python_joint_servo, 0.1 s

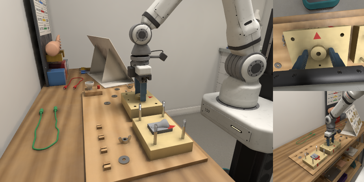R joints 10 17 122 0 42 -9, 478 -71 75, -1 0 -100, 2 100 0, 55. Torso joints 467. Camera 692 520 328, -30 -89 -35, -95 32 0
arm.servo_j([0.171, 0.292, 2.122, 0.003, 0.735, -0.149])
arm.gripper.move(0.055)
torso.move(0.467)

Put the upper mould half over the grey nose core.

arm.servo_j([0.170, 0.291, 2.121, 0.003, 0.737, -0.149])
arm.gripper.move(0.028)
